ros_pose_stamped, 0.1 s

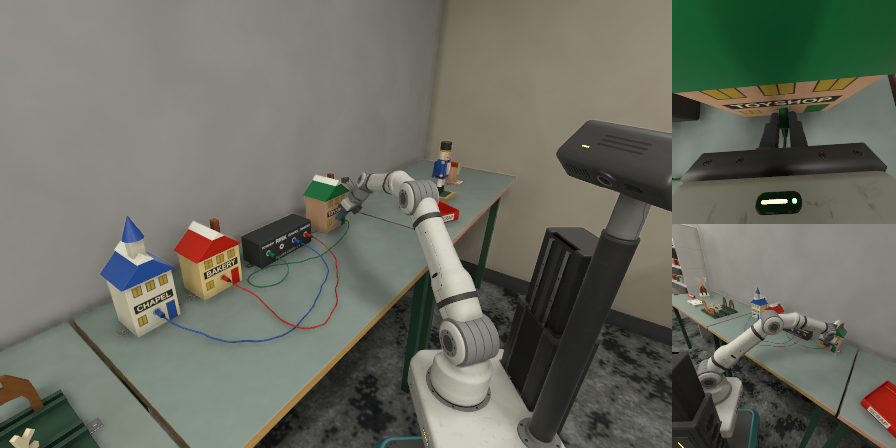R 344 -723 59, 45 -36 -82, -63 -77 0, 13. Base. Camera 421 657 673, -4 -90 -42, -100 3 2
pose: {position: {x: 0.3436, y: -0.7235, z: 0.0586}, orientation: {x: 0.898, y: -0.320, z: 0.286, w: 0.101}}
gripper: {position: 0.0130}
base: {forward: 0.0000, left: 0.0000, turn_left: 0.000}

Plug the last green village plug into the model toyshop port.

pose: {position: {x: 0.3433, y: -0.7224, z: 0.0572}, orientation: {x: 0.894, y: -0.320, z: 0.295, w: 0.106}}
gripper: {position: 0.0000}
base: {forward: 0.0001, left: 0.0000, turn_left: 0.000}
